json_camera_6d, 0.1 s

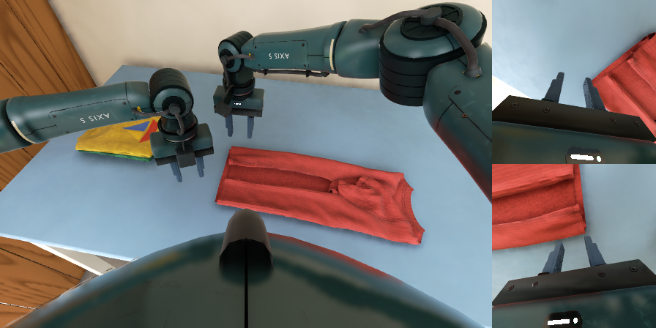R -15 -84 609, 0 63 78, -99 -11 9, 40. L -128 21 528, -5 63 77, 94 -22 24, 38. Base. Head 0 52. Camera 1286, 0 -62 -79
{"right": {"position": [-0.015, -0.084, 0.609], "rotation": [-0.140, 0.768, -0.625, -0.990, -0.110, 0.086], "gripper": 0.040}, "left": {"position": [-0.128, 0.021, 0.528], "rotation": [-0.324, -0.741, 0.588, 0.945, -0.222, 0.241], "gripper": 0.038}, "base": [0.000, 0.000, 0.000], "head": [0.001, 0.907]}

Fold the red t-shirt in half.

{"right": {"position": [-0.019, -0.080, 0.613], "rotation": [-0.152, 0.763, -0.628, -0.988, -0.119, 0.095], "gripper": 0.040}, "left": {"position": [-0.110, 0.031, 0.529], "rotation": [-0.189, -0.777, 0.600, 0.981, -0.129, 0.141], "gripper": 0.038}, "base": [0.000, 0.000, 0.000], "head": [0.003, 0.907]}
